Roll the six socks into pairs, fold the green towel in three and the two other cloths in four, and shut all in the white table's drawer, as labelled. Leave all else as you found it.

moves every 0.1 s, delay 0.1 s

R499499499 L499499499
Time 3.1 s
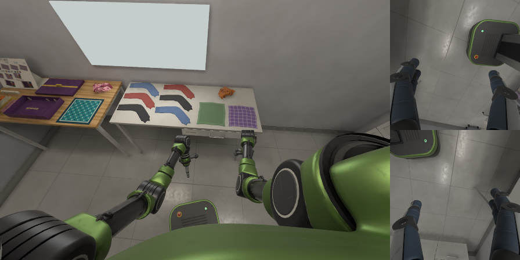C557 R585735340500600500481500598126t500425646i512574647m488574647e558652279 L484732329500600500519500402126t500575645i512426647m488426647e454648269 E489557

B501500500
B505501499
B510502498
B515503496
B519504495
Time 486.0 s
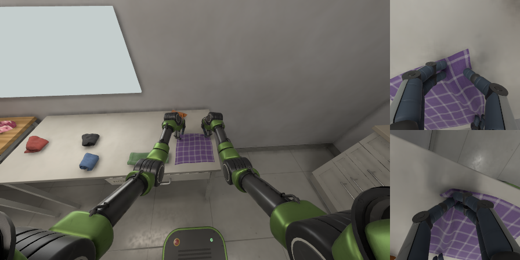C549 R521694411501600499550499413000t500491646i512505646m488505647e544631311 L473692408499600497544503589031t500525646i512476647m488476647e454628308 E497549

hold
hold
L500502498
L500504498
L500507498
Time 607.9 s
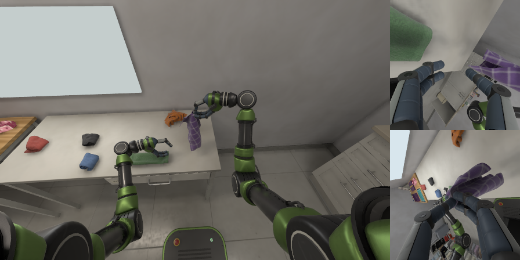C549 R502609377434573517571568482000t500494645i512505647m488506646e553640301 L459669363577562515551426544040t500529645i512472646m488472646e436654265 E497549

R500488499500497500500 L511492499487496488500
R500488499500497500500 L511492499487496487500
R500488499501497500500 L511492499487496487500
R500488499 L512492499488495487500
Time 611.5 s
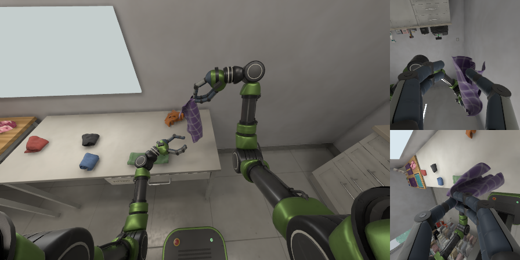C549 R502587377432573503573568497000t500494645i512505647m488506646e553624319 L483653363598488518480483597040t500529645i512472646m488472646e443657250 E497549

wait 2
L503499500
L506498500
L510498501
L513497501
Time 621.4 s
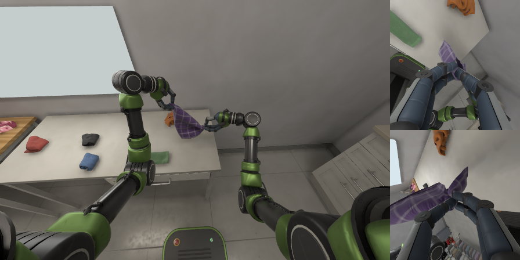C549 R516638381431570521567572480000t500494645i512505647m488506646e558648287 L471600381526592528564462567000t500504646i512495646m488495648e445629308 E497549

R506499499t500500498i500502498m500502498
R510499499501500501500t500484500i500513499m500515500
R511500499t500477501i500519500m500521501
R513500499501500502500t500477501i500522501m500520501
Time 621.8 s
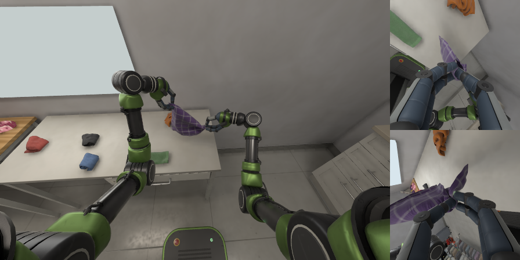C549 R518638381431569521566572480000t500492644i512508646m488509645e559648287 L471600381526592528564462567000t500504646i512495646m488495648e445629308 E497549

R513500498501500502500t500488501i500514501m500512501
R513500498501500502500t500496500m500505500
R513501497501500502500m500501500
R513502497500500502500
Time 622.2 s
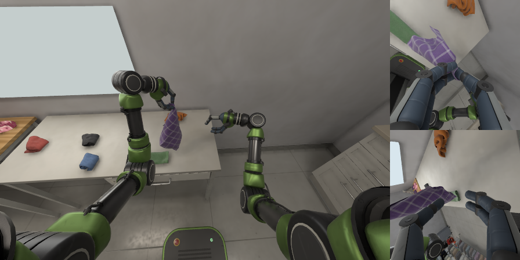C549 R523638381429567522565574481040t500471646i512528647m488528647e561648286 L471600381526592528564462567000t500504646i512495646m488495648e444629308 E497549

R513502496500500502500
R513502496500500502500
R513502496501500502500
R513502495501500503500
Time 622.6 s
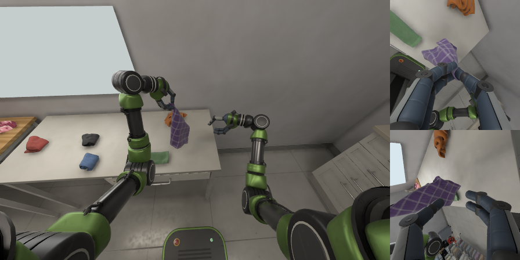C549 R527639380428566522563575481040t500471646i512528647m488528647e562649286 L471600381526592528564462567000t500504646i512495646m488495648e444629308 E497549

R513502495
R513502495501500502500
R513502495501500502500
R510502495
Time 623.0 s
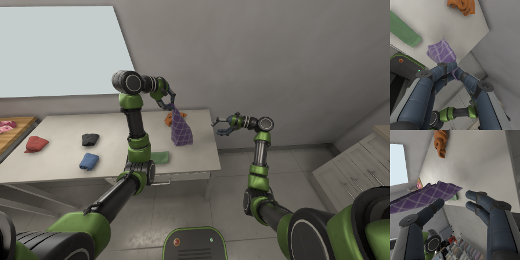C549 R532640379426563523561577482040t500471646i512528647m488528647e564649284 L471600381526592528564462567000t500504646i512495646m488495648e444629308 E497549

R508502496
R504501497500500501500
R501500498
hold
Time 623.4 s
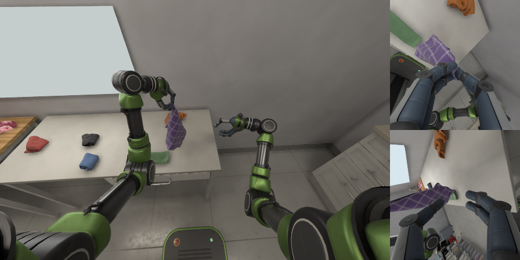C549 R534641378425562523560578482040t500471646i512528647m488528647e564649283 L471600381526592528564462567000t500504646i512495646m488495648e444629308 E497549

hold
hold
hold
hold
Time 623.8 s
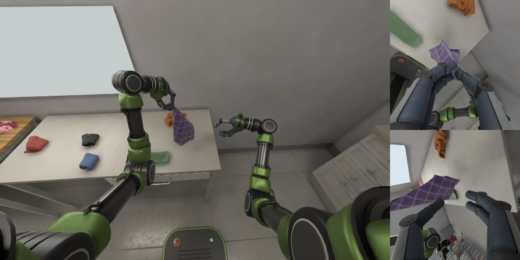C549 R534641378425562523559579482040t500471646i512528647m488528647e564650283 L471600381526592528564462567000t500504646i512495646m488495648e444629308 E497549

hold
hold
hold
hold
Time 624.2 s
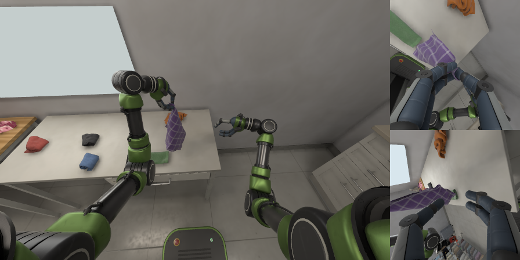C549 R534641378425562523559579482040t500471646i512528647m488528647e564650283 L471600381526592528564462567000t500504646i512495646m488495648e444629308 E497549

hold
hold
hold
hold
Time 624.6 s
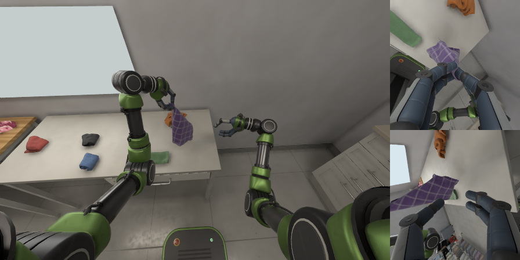C549 R534641378425562523559579482040t500471646i512528647m488528647e564650283 L471600381526592528564462567000t500504646i512495646m488495648e444629308 E497549

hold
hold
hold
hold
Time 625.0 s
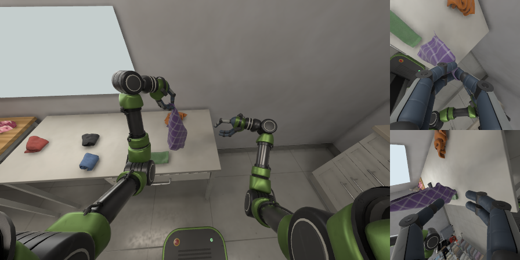C549 R534641378425562523559579482040t500471646i512528647m488528647e564650283 L471600381526592528564462567000t500504646i512495646m488495648e444629308 E497549

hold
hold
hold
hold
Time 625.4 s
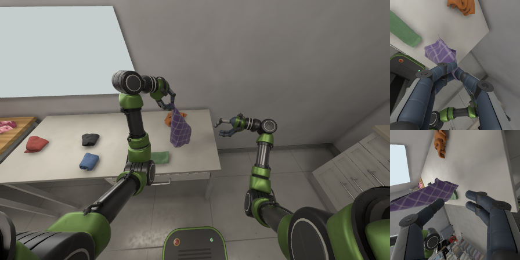C549 R534641378425562523559579482040t500471646i512528647m488528647e564650283 L471600381526592528564462567000t500504646i512495646m488495648e444629308 E497549

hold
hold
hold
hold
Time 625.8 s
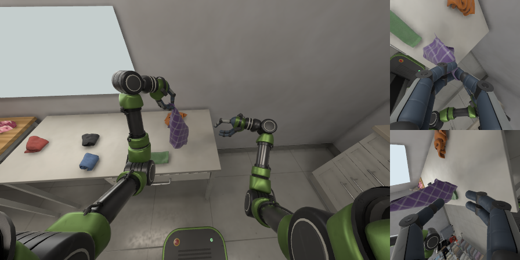C549 R534641378425562523559579482040t500471646i512528647m488528647e564650283 L471600381526592528564462567000t500504646i512495646m488495648e444629308 E497549

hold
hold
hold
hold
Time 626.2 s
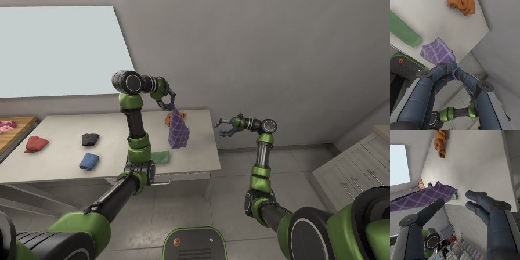C549 R534641378425562523559579482040t500471646i512528647m488528647e564650283 L471600381526592528564462567000t500504646i512495646m488495648e444629308 E497549

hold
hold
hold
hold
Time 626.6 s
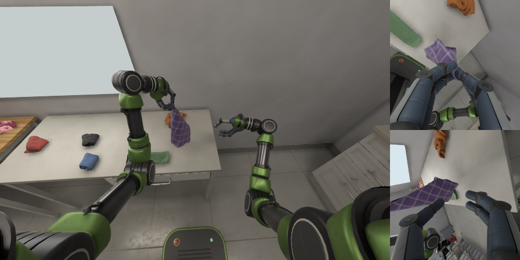C549 R534641378425562523559579482040t500471646i512528647m488528647e564650283 L471600381526592528564462567000t500504646i512495646m488495648e444629308 E497549

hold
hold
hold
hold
